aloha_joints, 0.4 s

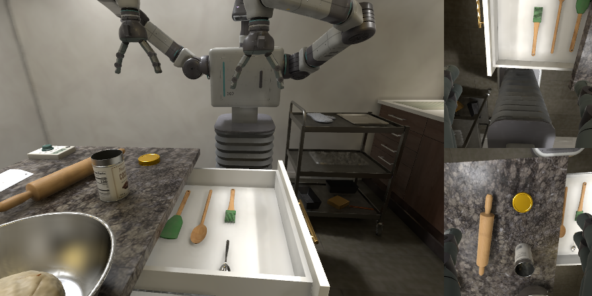R joints 3 129 12 101 -50 90 106, 427 -379 481, 0 0 -100, 0 100 0, 126, tips 0 -75 146, 12 74 147, -12 74 147. L joints 120 25 -97 85 -67 97 -30, 489 36 432, 0 0 -100, 0 -100 0, 126, tips 0 75 145, 12 -74 147, -12 -74 147. Torso joints 288. Camera 1236 -2 493, -93 -10 -35, -10 100 -1
[2.101, 0.435, -1.685, 1.475, -1.177, 1.685, -0.531, 1.00, 0.000, 0.075, 0.145, 0.012, -0.074, 0.147, -0.012, -0.074, 0.147, 0.050, 2.244, 0.211, 1.760, -0.881, 1.579, 1.850, 1.00, 0.000, -0.075, 0.146, 0.012, 0.074, 0.147, -0.012, 0.074, 0.147, 0.288]

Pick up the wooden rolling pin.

[2.087, 0.431, -1.678, 1.464, -1.153, 1.674, -0.488, 0.89, 0.000, 0.063, 0.146, 0.012, -0.062, 0.147, -0.012, -0.062, 0.147, 0.031, 2.238, 0.200, 1.751, -0.896, 1.555, 1.845, 0.89, 0.000, -0.063, 0.146, 0.012, 0.063, 0.147, -0.012, 0.063, 0.147, 0.288]
